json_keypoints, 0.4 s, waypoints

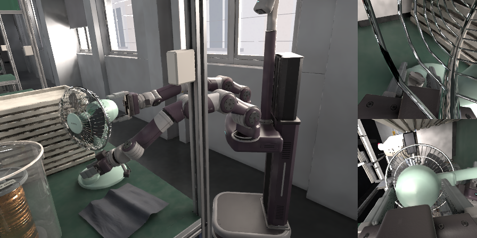R 635 357 269, 63 78 1, 0 1 -100, 94. L 702 514 59, 90 5 -44, 6 -100 0, 42. Camera 178 1263 563, 17 -92 -34, -98 -16 -6
{"right": {"points": [560.2, 262.9, 267.6, 635.0, 356.0, 325.8, 635.5, 357.1, 211.8]}, "left": {"points": [594.6, 508.2, 110.8, 704.3, 483.7, 58.6, 700.7, 545.3, 58.6]}}

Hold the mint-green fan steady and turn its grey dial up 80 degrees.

{"right": {"points": [559.4, 262.8, 268.6, 634.1, 356.0, 326.9, 634.7, 357.0, 212.9]}, "left": {"points": [593.6, 506.9, 111.2, 703.3, 482.4, 59.0, 699.7, 544.0, 59.0]}}
